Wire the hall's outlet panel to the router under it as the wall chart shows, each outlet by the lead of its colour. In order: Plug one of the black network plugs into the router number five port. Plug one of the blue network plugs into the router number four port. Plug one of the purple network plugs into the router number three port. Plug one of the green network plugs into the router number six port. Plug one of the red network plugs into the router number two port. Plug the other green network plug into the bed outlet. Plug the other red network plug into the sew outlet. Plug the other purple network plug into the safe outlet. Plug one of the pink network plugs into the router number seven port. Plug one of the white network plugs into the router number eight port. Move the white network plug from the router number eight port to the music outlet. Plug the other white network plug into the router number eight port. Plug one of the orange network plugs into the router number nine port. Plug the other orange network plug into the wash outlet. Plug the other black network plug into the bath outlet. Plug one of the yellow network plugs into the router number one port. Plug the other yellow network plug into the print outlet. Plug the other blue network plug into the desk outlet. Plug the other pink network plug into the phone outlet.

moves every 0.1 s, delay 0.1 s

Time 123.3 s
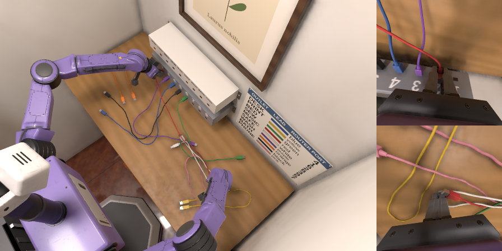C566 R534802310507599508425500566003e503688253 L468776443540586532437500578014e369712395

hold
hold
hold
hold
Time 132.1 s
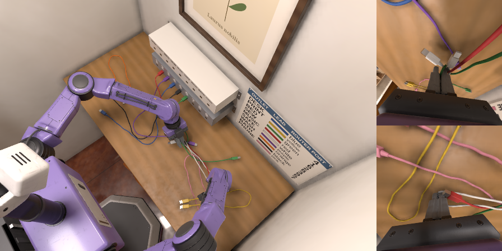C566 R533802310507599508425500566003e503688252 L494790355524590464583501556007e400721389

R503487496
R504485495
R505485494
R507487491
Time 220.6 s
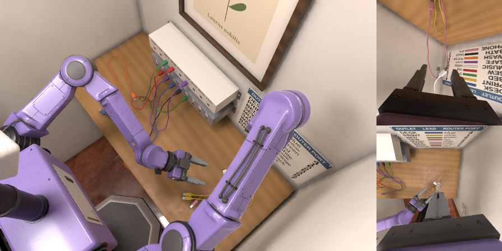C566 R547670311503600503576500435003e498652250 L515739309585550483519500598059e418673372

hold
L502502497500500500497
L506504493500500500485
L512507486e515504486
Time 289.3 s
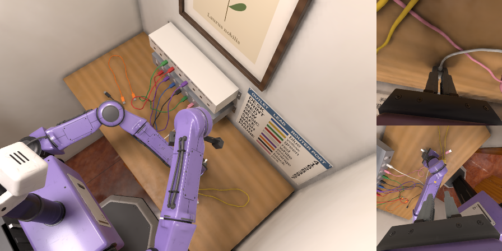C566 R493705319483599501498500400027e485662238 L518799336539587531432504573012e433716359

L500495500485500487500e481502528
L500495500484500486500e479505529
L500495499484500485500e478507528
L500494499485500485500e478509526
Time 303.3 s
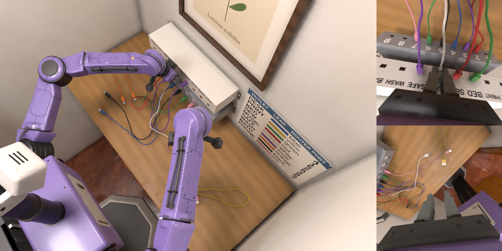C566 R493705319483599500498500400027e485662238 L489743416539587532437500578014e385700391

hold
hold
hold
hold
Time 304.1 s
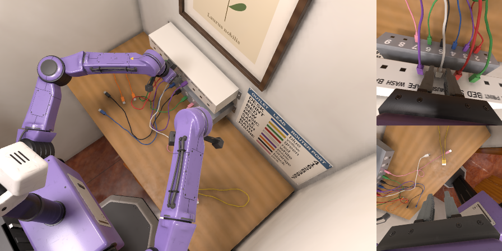C566 R493705319483599500498500400027e485663238 L489744415539587531437500578027e384700391

L499497499
L496493497
L491485492
L484476487e485493500
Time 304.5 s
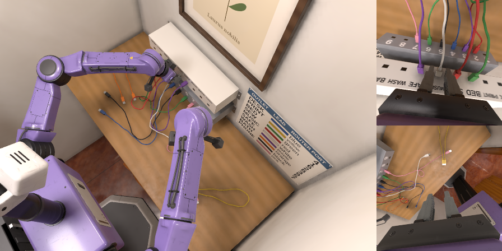C566 R493705319483599500498500400027e485663238 L488742414539587531437500578027e383699391

L481472481500501500500e481493500
L482472477500504500500
L489480474500509500503
L499490473500515500500
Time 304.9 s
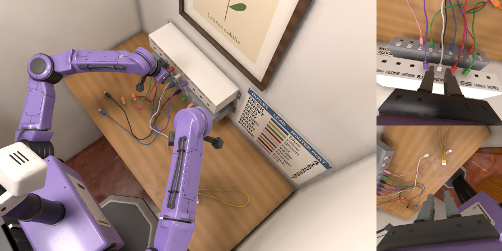C566 R493705319483599500498500400027e485663238 L482733408540587530439500580029e377696391

L508500473500520501500
L513506474500522501500
L515508474499523500503
L515508473499523500500
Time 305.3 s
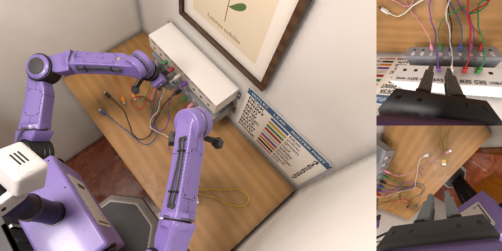C566 R493705319483599500498500400027e485663238 L484732399545587521460499591033e376697391

L514508473500523500500e508511503
L514508473500523500500
L514510473500524500500
L514511474499524500500
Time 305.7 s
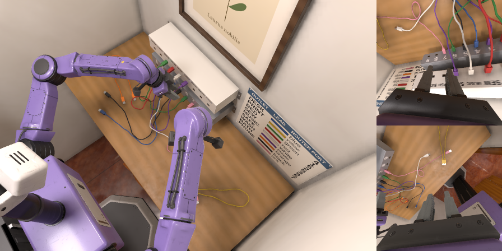C566 R493705319483599501498500400027e485663238 L489735389549587507487500599033e379700392

L514513473499523499500
L514515473500523499500
L513517473500523499500e516515501
L513518473500523500500e518516500
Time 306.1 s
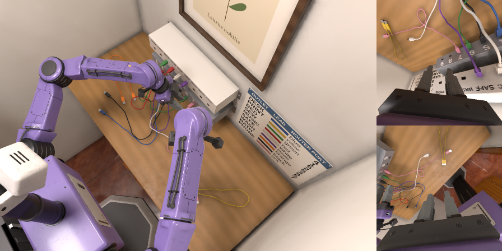C566 R493705319483599500498500400027e485663238 L494740379549587492516500599033e384703392

L513519473500523500500
L513519474500523500500
L512518474499523500500
L512519473499523500500
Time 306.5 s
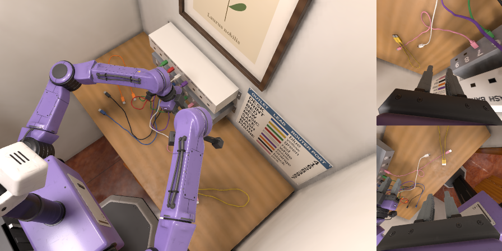C566 R493705319483599500498500400027e485663238 L499747370545587479543500590033e390708392

L512518473500523500500
L512519474500523500500e525517492
L512522474500523500500
L512525474500523499500
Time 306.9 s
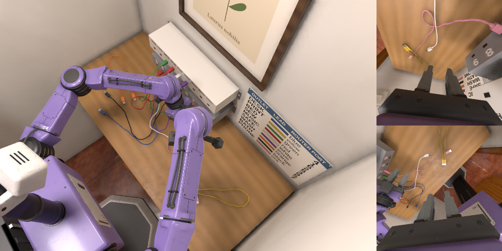C566 R493705319483599500498500400027e485663238 L503754361536587467567500574033e399713389

L511529474500523499500
L511532475500523500500
L511535475500523500500
L511536475500523500500
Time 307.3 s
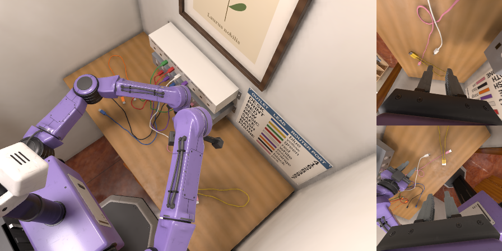C566 R493705319483599500498500400027e485663238 L507764351525587458585500552033e408719385

L511536475500523500500e530524476
L511536475500522500500
L509537477500520499500
L508538481500517499500
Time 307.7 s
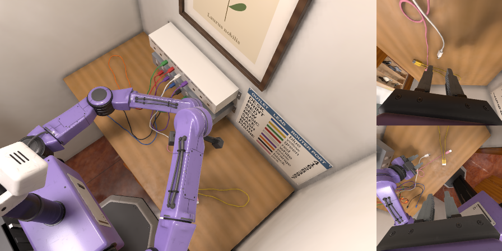C566 R493705319483599501498500400027e485662238 L511777342512587452597501526033e419727377

L505533487500512500500
L503525493
L501516498
L500509500
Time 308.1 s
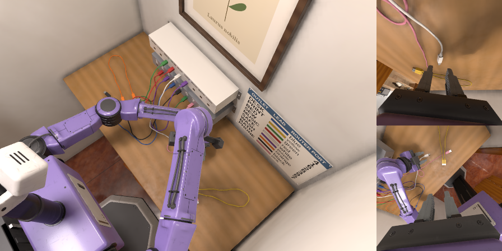C566 R493705319483599501498500400027e485662238 L512788338505587450599501512033e426733368

L500504500500500499500
hold
hold
hold
L499501499497499500503
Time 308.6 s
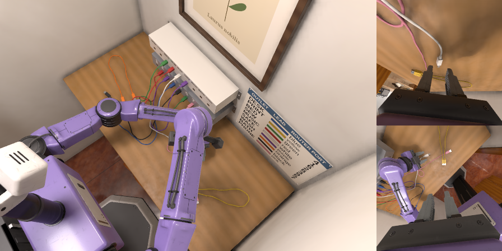C566 R493705319483599500498500400027e485662238 L512790338506587450599500512033e426734368

L499502497494497499504
L498505495489495498500
L498507493485493497500
L498511494484493497500e486526507
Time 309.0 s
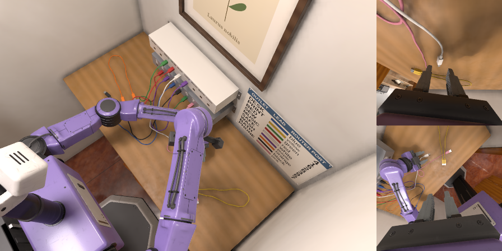C566 R493705319483599501498500400027e485662238 L512790337508583445599500515037e424736369

L498515494485494497500e488525504
L499519496490496498500e492521500
L499521498
L500517499
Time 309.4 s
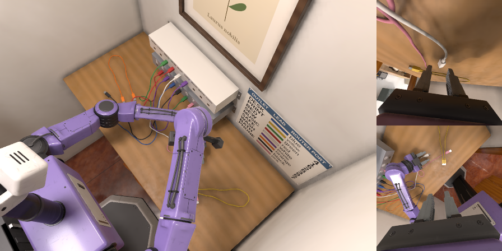C566 R493705319483599501498500400027e485663238 L511795335515572432597500522037e420744371

L500511500
hold
L500503500
hold
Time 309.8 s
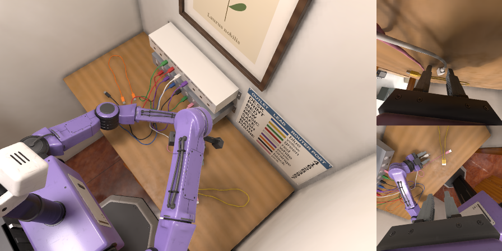C566 R493705319483599501498500400027e485663238 L511800335516571432597500523037e420746370

L500500499500500500463
hold
hold
hold
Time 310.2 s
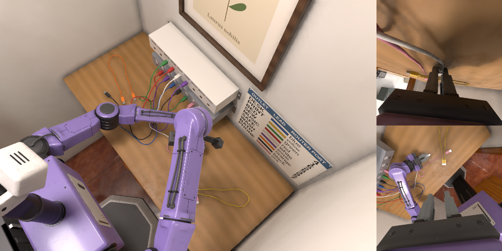C566 R493705319483599500498500400027e485663238 L512800335516571432597500523012e420746370

hold
hold
L500497500
L500493500
L500484500500499499500
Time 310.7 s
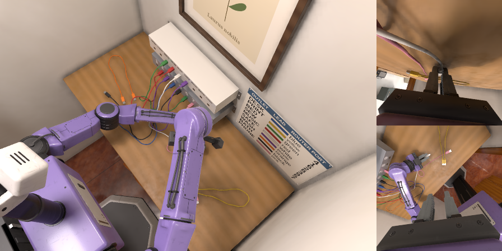C566 R493705319483599500498500400027e485663238 L511800335516571432597500523012e420746370

L500476501501498499500
L502473501503494496500
L504475500505491494500
L506481500508487492500e480490520
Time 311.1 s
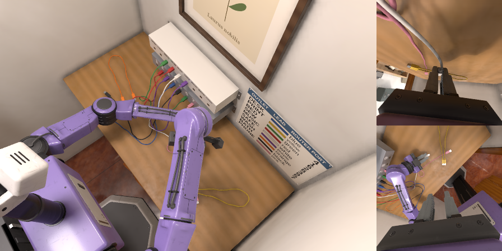C566 R493705319483599501498500400027e485663238 L512792335521572434596497527012e418743374

L507486501510484491500e479490519
L507489501512482490500e481487518
L507489501512482489500e484483516
L507489501513482489500e490479512
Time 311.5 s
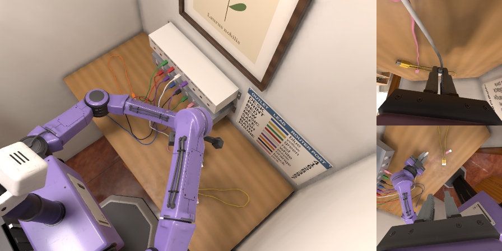C566 R493705319483599500498500400027e485663238 L514787335541576450588482544012e411739381

L507489502513482490500e494478508
L506489502513482491500
L505489502513482491500
L505489502514482492500
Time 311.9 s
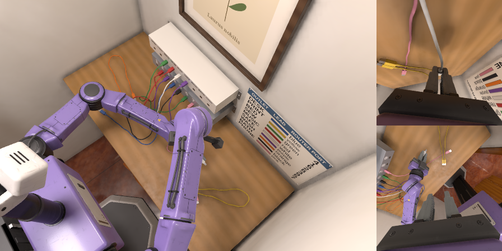C566 R493705319483599500498500400027e485663238 L517783336559576473573464558012e408731384

L505488502514482492500
L506488503515482493500e514490491
L505488503515482493500e515495489
L505487503515481493500
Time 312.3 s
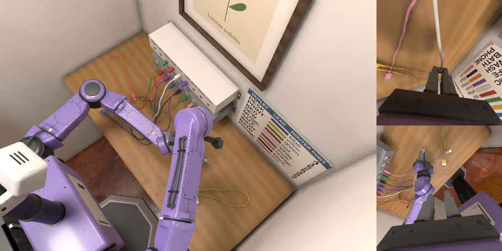C566 R493705319483599500498500400027e485663238 L518780337569573500556447564012e411725383

L504487504515481493500
L503487503516481494500
L503487503516482495500
L502486502516481496500e526497474
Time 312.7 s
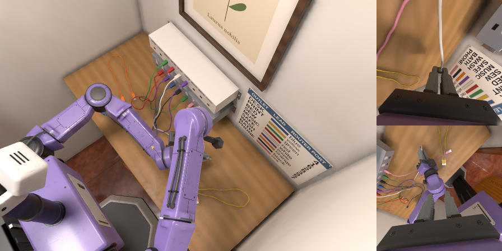C566 R493705319483599500498500400027e485663238 L520775338571564528537432563012e418723378

L501487503516481496500e526501472
L499488506517481497500
L496490512517482497500
L491494522517482498500
